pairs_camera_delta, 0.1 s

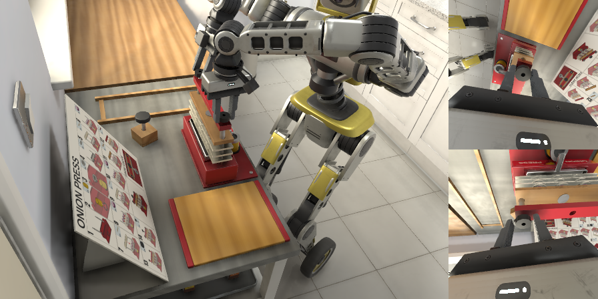R -69 -230 1083, -37 79 49, 51 61 -60, 41. L 0 -86 934, -6 74 67, -91 23 -34, 31. Base. Camera 801, 6 -74 -67

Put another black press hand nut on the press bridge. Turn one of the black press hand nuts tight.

R: position x=-1 y=+1 z=+0 rotation rx=+8.8 ry=-12.9 rz=-21.6 | L: position x=+0 y=+0 z=+1 rotation rx=-1.6 ry=+18.8 rz=+17.3 grip=-5 | base forward=+0 left=+0 turn_left=+0.0
